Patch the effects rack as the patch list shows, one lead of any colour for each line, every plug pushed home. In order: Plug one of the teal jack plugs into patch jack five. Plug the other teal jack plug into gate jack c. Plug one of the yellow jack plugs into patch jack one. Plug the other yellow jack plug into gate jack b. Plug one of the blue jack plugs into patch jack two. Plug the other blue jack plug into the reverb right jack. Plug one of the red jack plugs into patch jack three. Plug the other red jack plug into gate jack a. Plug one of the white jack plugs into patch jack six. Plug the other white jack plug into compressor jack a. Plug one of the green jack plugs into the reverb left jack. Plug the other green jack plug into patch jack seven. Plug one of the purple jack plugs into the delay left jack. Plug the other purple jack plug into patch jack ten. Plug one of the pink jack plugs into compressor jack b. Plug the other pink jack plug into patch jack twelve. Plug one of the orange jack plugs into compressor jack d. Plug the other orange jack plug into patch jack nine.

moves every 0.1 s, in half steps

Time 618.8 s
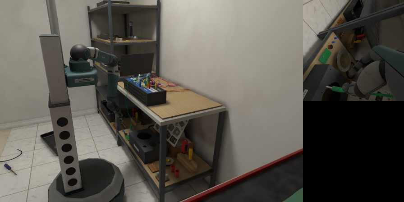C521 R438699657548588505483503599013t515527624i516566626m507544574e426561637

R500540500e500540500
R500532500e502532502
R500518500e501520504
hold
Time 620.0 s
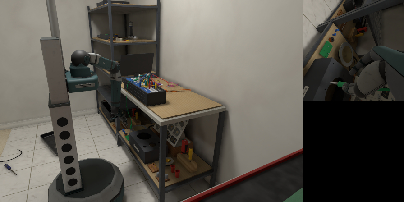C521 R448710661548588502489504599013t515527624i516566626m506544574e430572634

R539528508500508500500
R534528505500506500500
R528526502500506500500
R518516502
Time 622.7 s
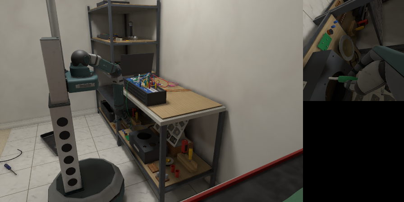C521 R455716662548587500494504600001t514534624i516556625m507544567e433579630

R500496500
R500484500e500484500
R500466500m500500497e500466500
R502450500e502450500
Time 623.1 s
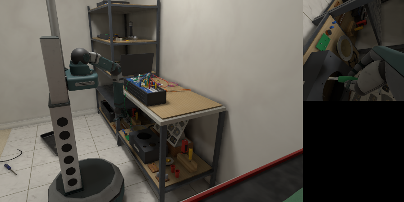C521 R455711662548587500494504600001t514534624i516556625m507544564e433576630

R500446500e502446502
R500450500e502450502
R500458498e500458500
R500464498e500462498
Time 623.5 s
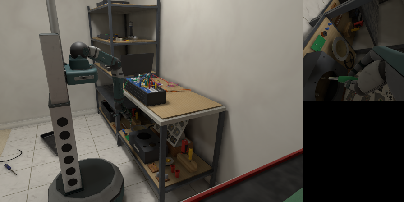C521 R455701662549587500494504600001t514534624i516556625m507544563e433565630

R500472500e497472495
R498486500
R500496500
Rt506523491m500501499
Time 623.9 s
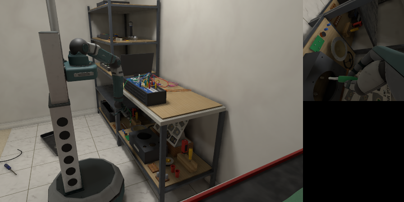C521 R455699662548588500494504600001t514534624i516556625m507544563e432562630

hold
hold
hold
R482480490500498500500
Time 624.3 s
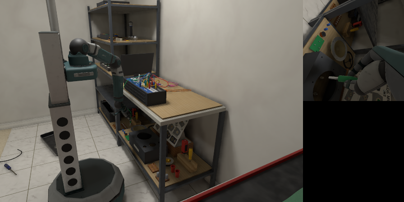C521 R455699662548587500494504600002t515534624i516556625m507545562e433562630

R465458482500494500500
R459440481500494500500
R463430482500494500500
R465420482500494500500
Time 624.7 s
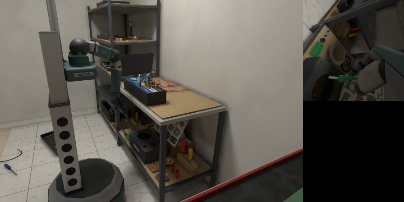C521 R447686658548587502490503599002t515534624i516556625m507545562e432551634

R465414482500494500500
R466408485500494500500
R468404485498494500500
R476398489498494502500
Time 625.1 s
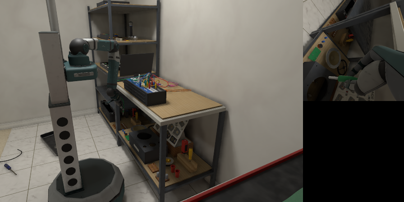C521 R440667655548587504485504599002t515534624i516556625m507545562e429533639

R481396492498496502500
R489392496
R495390497498498500500
R498388500496498499500
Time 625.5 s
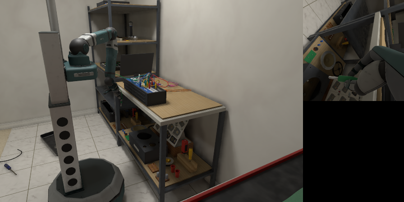C521 R438644654548588504483505598002t515534624i516556625m507545562e427511638

R498388500496498501500
R496388499496498501500
R496388501494498501500
R496388501493498503500
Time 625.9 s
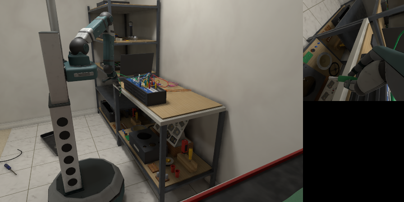C521 R437624654547588502482507598002t515534624i516556625m507545562e422486629

R494388501493498503500t506523491i503481492
R492388500491496502500
R492386500491496502500
R492386500491498504500
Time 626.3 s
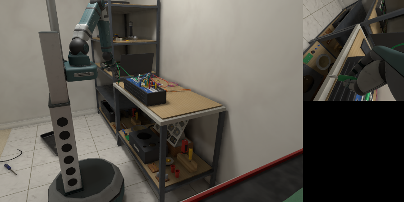C521 R435601654546589499479512597002t517534624i516557625m507545562e413463611

R492386498489498504500
R492386498489496504500
R490386498489496504500
R488384499491496504500
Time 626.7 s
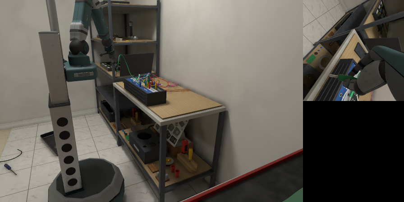C521 R432575653543590492476520595002t517534624i516557625m507545562e403448588

R486384499491496504500
R486384497491496504500
R487384495491496504500
R485384495491496504500
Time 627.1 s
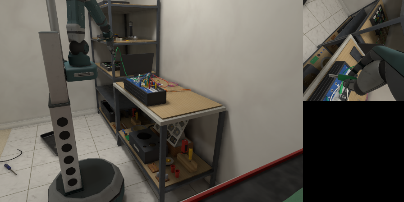C521 R429551652542590488473525593002t517534624i516557625m507545562e395444568

R485384495489496504500
R485384495489496504500
R483386494489496504500t502522491
R483386492487496505500
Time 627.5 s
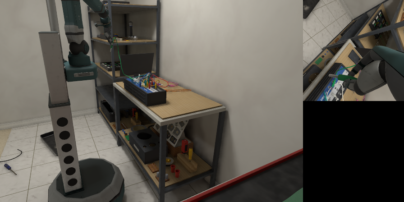C521 R425528650540590483469531590002t517534624i516557625m507545562e390444555

R482388490485496505500
R482392488482496506500
R482396488482496506500i504479491
R483398486482496506500
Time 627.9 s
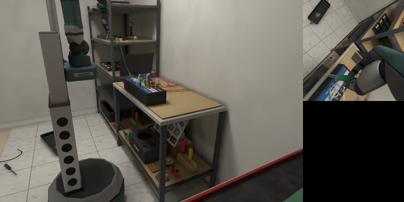C521 R421506647537589474465540585002t516534624i516557625m507545562e390444552

R484408486483496504500
R491442492489498504500
R498478500
hold
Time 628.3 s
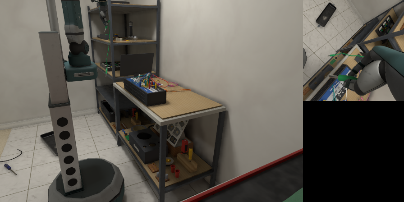C521 R419495645536588468463544582002t516535624i516557625m507545562e390444554

hold
hold
hold
hold
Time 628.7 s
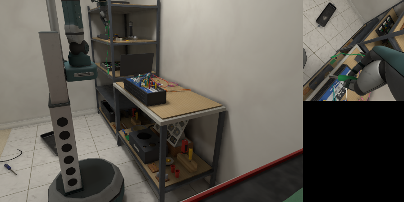C521 R419496645536588468463545582002t516535624i516557625m507545562e390444554

R500500502
hold
hold
hold
